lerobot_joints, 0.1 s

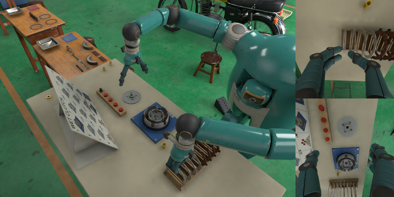R joints 94 78 -68 83 98 -97 -164, 524 -378 203, -1 -1 -100, -98 -19 1, 126, tips 0 -75 146, 12 74 147, -12 74 147. L joints 107 37 -82 64 100 -87 60, 584 81 145, -1 1 -100, -98 -19 0, 14, tips 0 16 145, 12 -15 147, -12 -15 146. Torso joints 459. Base. Camera 863 310 848, -36 -59 -72, -86 51 1
{"right_j1.pos": 93.9, "right_j2.pos": 77.6, "right_j3.pos": -67.9, "right_j4.pos": 82.7, "right_j5.pos": 98.3, "right_j6.pos": -96.5, "right_j7.pos": -163.7, "right_grip.pos": 100, "right_thumb_x.pos": 0.0, "right_thumb_y.pos": -74.9, "right_thumb_z.pos": 145.6, "right_index_x.pos": 11.5, "right_index_y.pos": 73.7, "right_index_z.pos": 146.7, "right_middle_x.pos": -11.5, "right_middle_y.pos": 73.7, "right_middle_z.pos": 146.7, "left_j1.pos": 106.9, "left_j2.pos": 36.6, "left_j3.pos": -82.5, "left_j4.pos": 63.5, "left_j5.pos": 99.8, "left_j6.pos": -87.3, "left_j7.pos": 60.0, "left_grip.pos": 11, "left_thumb_x.pos": 0.0, "left_thumb_y.pos": 16.3, "left_thumb_z.pos": 145.4, "left_index_x.pos": 11.5, "left_index_y.pos": -15.1, "left_index_z.pos": 146.5, "left_middle_x.pos": -11.5, "left_middle_y.pos": -14.9, "left_middle_z.pos": 146.3, "t1.pos": 459.3, "forward.pos": 0.0, "left.pos": 0.0, "turn_left.pos": 0.0}

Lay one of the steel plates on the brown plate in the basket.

{"right_j1.pos": 93.9, "right_j2.pos": 77.6, "right_j3.pos": -67.9, "right_j4.pos": 82.8, "right_j5.pos": 98.3, "right_j6.pos": -96.5, "right_j7.pos": -163.6, "right_grip.pos": 100, "right_thumb_x.pos": 0.0, "right_thumb_y.pos": -74.9, "right_thumb_z.pos": 145.6, "right_index_x.pos": 11.5, "right_index_y.pos": 73.6, "right_index_z.pos": 146.8, "right_middle_x.pos": -11.5, "right_middle_y.pos": 73.6, "right_middle_z.pos": 146.8, "left_j1.pos": 105.1, "left_j2.pos": 35.9, "left_j3.pos": -82.6, "left_j4.pos": 63.3, "left_j5.pos": 98.6, "left_j6.pos": -85.4, "left_j7.pos": 59.6, "left_grip.pos": 11, "left_thumb_x.pos": 0.0, "left_thumb_y.pos": 16.8, "left_thumb_z.pos": 145.9, "left_index_x.pos": 11.5, "left_index_y.pos": -14.8, "left_index_z.pos": 146.2, "left_middle_x.pos": -11.5, "left_middle_y.pos": -14.6, "left_middle_z.pos": 146.0, "t1.pos": 459.2, "forward.pos": 0.0, "left.pos": -0.2, "turn_left.pos": 0.0}
